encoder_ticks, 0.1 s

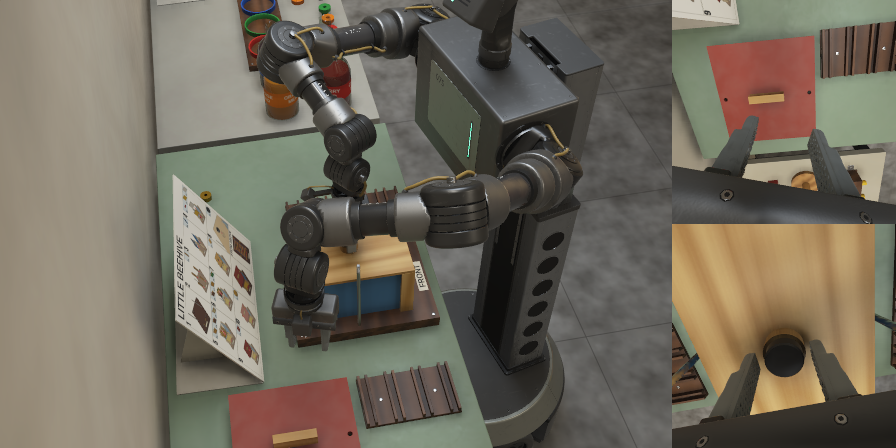R joints 106 -6 -106 110 -68 9 38, 390 29 964, 0 0 -100, -21 -98 0, 50. L joints 124 28 -132 80 -71 33 14, 599 336 1088, 0 0 -100, -85 53 0, 50. Torso joints 748. Base. Camera 868 1213 2382, -24 -64 -73, -92 38 -3
3258,1979,843,3300,1275,2154,2476,50,3455,2369,547,2956,1235,2425,2210,50,748,0,0,2048

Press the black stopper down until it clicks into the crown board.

3267,1983,851,3304,1271,2163,2478,50,3455,2369,547,2956,1235,2424,2210,50,748,0,0,2048
